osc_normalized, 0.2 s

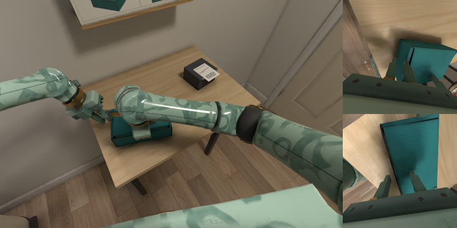R 420 32 89, 25 1 -97, 97 4 25, 49. L 495 169 74, -4 -39 -92, 3 -92 39, 18. Base. Head -10 55. Camera 116 -13 597, 56 -10 -82, -18 -98 0

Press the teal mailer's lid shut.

[0.003, 0.002, -0.017, 0.000, 0.000, 0.000, 0.10, 0.000, 0.000, 0.000, 0.000, 0.000, 0.000, 0.71, 0.000, 0.000, 0.000, 0.000, 0.000]
